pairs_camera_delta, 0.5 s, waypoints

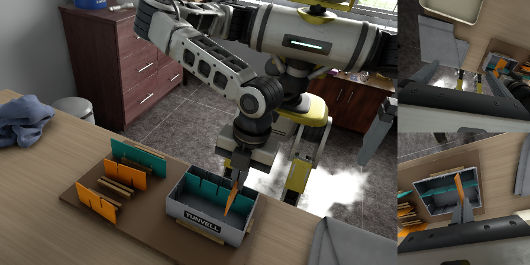R 83 105 584, -9 79 61, 90 33 -29, 2. L 280 49 356, -9 79 61, -92 -30 26, 110. Base. Camera 1311, 9 -79 -61

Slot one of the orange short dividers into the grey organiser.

R: position x=-2 y=+18 z=+14 grip=-2 | base forward=+0 left=+0 turn_left=+0.0
